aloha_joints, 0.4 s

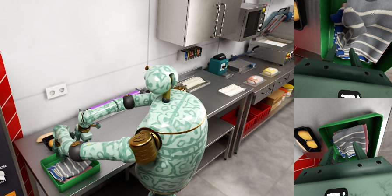R joints 72 2 -81 72 87 -102 34, 514 43 156, 27 3 -96, -88 41 -23, 60. L joints 73 12 -87 49 -134 80 83, 607 128 84, 21 0 -98, -89 41 -19, 41. Torso joints 522. Base. Camera -271 948 1105, 33 -81 -48, -92 -39 3
[1.270, 0.210, -1.517, 0.855, -2.342, 1.404, 1.456, 0.37, 1.264, 0.026, -1.411, 1.253, 1.522, -1.782, 0.598, 0.54, 0.522, 0.000, 0.000, 0.000]

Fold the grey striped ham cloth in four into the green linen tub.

[1.228, 0.174, -1.505, 0.775, -2.337, 1.341, 1.443, 0.33, 1.265, 0.026, -1.411, 1.252, 1.522, -1.783, 0.599, 0.54, 0.522, 0.000, 0.000, 0.000]
